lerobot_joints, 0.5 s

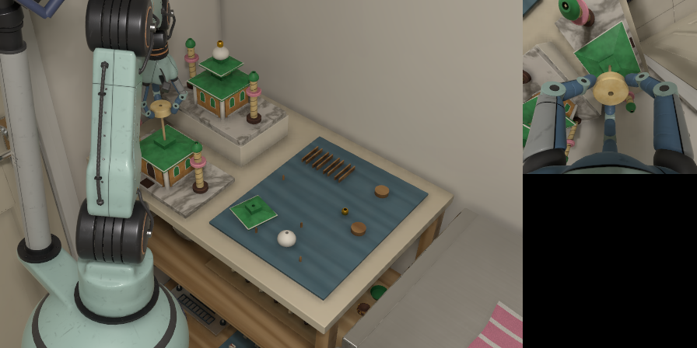R joints -44 12 104 -5 59 -79, 320 305 216, -2 0 -100, -57 82 1, 47, tips 0 -30 146, 28 17 146, -27 16 147. Torso joints 279. Base. Camera -419 -787 1180, 52 53 -67, 71 -70 0
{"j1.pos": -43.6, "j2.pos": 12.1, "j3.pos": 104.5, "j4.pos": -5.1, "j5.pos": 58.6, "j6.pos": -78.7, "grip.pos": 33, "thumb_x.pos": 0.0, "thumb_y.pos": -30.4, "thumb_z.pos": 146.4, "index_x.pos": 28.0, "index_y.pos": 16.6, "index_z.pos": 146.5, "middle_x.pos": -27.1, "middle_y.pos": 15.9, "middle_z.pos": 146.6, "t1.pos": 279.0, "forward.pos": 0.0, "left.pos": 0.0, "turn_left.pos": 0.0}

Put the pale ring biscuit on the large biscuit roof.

{"j1.pos": -42.8, "j2.pos": 17.1, "j3.pos": 109.3, "j4.pos": -5.8, "j5.pos": 48.7, "j6.pos": -78.4, "grip.pos": 23, "thumb_x.pos": 0.0, "thumb_y.pos": -26.7, "thumb_z.pos": 145.2, "index_x.pos": 24.1, "index_y.pos": 13.7, "index_z.pos": 144.8, "middle_x.pos": -22.8, "middle_y.pos": 13.0, "middle_z.pos": 145.0, "t1.pos": 279.0, "forward.pos": 0.0, "left.pos": 0.0, "turn_left.pos": 0.0}
